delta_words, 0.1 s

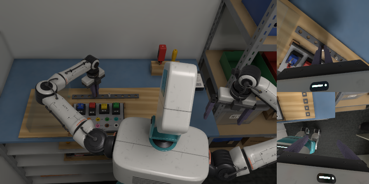R 403 818 533, 0 100 0, 99 0 -16, 128. L -182 1128 880, 0 100 0, 66 0 75, 11. Base. Camera 2030, 5 78 62, 100 -7 0

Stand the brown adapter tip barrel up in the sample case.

R right 0 L right 3 up 27 near 7 tipaway 0 close 11 B500500500
